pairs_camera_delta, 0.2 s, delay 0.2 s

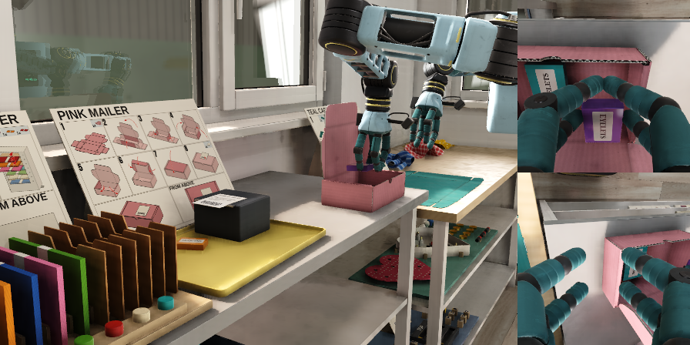R 448 -88 1504, -26 95 -14, -48 -26 -84, 31, tips 19 -23 131, 19 24 132, -19 23 131, -19 -23 131. L 278 -19 1347, -5 97 22, -56 15 -81, 0, tips 18 6 130, 19 -7 131, -19 -27 131, -19 26 131. Base. Camera 344, 0 -98 -19

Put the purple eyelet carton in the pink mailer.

R: position x=+0 y=+0 z=+0 grip=-1 thumb thumb_x=+0 thumb_y=-1 thumb_z=+0 index index_x=+0 index_y=+0 index_z=+0 ring ring_x=+0 ring_y=+0 ring_z=+0 | L: position x=-4 y=+41 z=+39 rotation rx=+1.2 ry=+1.0 rz=+1.1 thumb thumb_x=+0 thumb_y=-2 thumb_z=+0 index index_x=+0 index_y=+3 index_z=-2 middle middle_x=+0 middle_y=+5 middle_z=-1 ring ring_x=+0 ring_y=-4 ring_z=-1 | base forward=+0 left=+0 turn_left=+0.0
